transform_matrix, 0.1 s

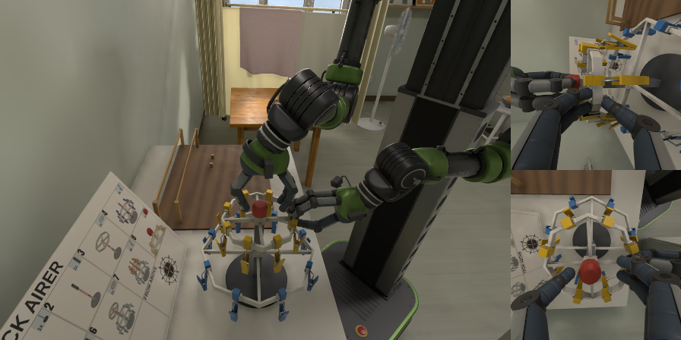R 565 -56 261, -3 1 -100, -85 53 3, 60, tips 0 -39 145, 12 38 146, -12 38 147. L 507 -11 221, 80 -54 -25, -21 14 -97, 9, tips 0 14 144, 12 -12 146, -12 -12 146. Base. Camera 869 262 662, -53 -61 -58, -77 64 3
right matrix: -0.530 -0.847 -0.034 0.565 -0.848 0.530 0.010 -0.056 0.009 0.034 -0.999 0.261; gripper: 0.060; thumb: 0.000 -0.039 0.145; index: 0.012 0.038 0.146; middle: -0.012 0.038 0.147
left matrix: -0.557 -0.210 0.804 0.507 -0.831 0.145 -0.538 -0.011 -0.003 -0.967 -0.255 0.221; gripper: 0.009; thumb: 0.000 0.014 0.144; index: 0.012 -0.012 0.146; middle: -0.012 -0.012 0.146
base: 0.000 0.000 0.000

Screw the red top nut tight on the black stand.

right matrix: -0.359 -0.933 -0.041 0.561 -0.933 0.359 0.011 -0.056 0.004 0.042 -0.999 0.262
left matrix: -0.558 -0.214 0.802 0.506 -0.830 0.148 -0.538 -0.011 -0.004 -0.966 -0.260 0.220; gripper: 0.000; thumb: 0.000 -0.005 0.135; index: 0.012 0.006 0.137; middle: -0.012 0.004 0.139
